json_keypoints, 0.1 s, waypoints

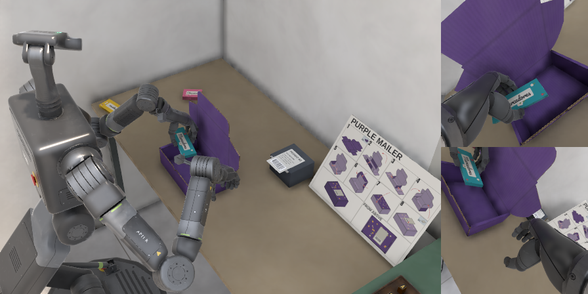R 415 -215 908, -1 -1 -100, 87 50 -1, 52, tips 15 13 124, 21 80 125, 4 80 125, -12 81 121, -28 82 109. L 436 71 896, -3 -12 -99, -98 18 1, 45, tips 15 -17 125, 21 -77 126, 4 -77 125, -12 -78 122, -27 -73 109. Base. Camera -180 -1239 2166, 38 64 -67, 86 -51 0
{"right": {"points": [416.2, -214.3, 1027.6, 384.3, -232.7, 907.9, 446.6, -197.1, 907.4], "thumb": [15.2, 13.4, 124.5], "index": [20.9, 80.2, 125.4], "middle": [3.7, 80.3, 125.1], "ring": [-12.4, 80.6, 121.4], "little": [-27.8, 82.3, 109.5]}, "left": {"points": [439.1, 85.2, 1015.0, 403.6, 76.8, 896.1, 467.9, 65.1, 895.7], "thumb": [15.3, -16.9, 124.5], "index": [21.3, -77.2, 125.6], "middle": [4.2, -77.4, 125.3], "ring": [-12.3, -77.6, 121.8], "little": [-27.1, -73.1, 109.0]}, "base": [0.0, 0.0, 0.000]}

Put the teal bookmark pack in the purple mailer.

{"right": {"points": [416.3, -214.0, 1027.6, 384.2, -232.3, 907.8, 446.8, -196.3, 907.3], "thumb": [15.0, 13.7, 124.2], "middle": [3.7, 80.6, 125.5], "ring": [-12.3, 80.8, 121.4], "little": [-27.8, 82.0, 109.4]}, "left": {"points": [440.5, 52.1, 1007.6, 412.7, 41.8, 888.7, 461.8, 32.9, 888.4], "thumb": [14.8, -30.2, 122.5], "index": [20.8, -69.8, 124.7], "middle": [3.6, -72.6, 124.3], "ring": [-11.7, -75.4, 121.7], "little": [-27.1, -73.4, 108.9]}, "base": [0.3, 0.0, 0.000]}
